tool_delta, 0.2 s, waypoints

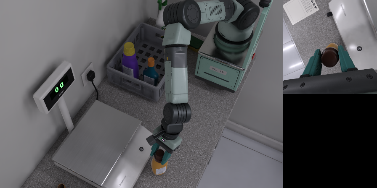R 52 1175 536, -25 93 -28, -75 0 67, 41. Camera 1334, -1 82 57, 100 1 0

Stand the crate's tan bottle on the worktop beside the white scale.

R494502519500500500490
